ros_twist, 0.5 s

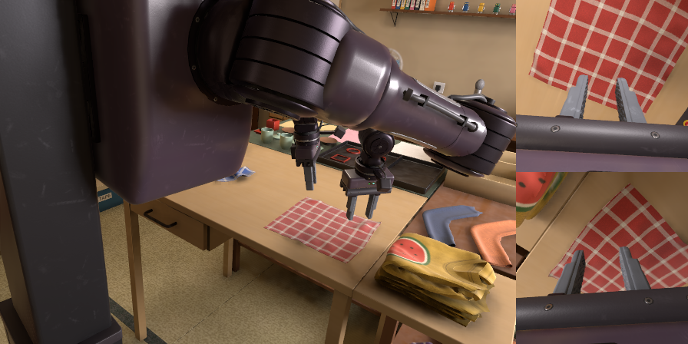R 561 -89 887, 13 8 -99, -82 57 -6, 40. L 582 82 903, 14 -14 -98, -89 -46 -7, 32. Base. Camera -213 -470 1332, 66 64 -39, 71 -70 6

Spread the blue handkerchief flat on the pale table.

right_twist: {linear: {x: -0.005, y: -0.001, z: 0.001}, angular: {x: 0.03, y: 0.01, z: -0.11}}
right_gripper: {position: 0.040}
left_twist: {linear: {x: -0.017, y: -0.010, z: 0.001}, angular: {x: 0.00, y: 0.02, z: -0.04}}
left_gripper: {position: 0.032}
cmd_vel: {linear: {x: 0.000, y: 0.000}, angular: {z: 0.000}}
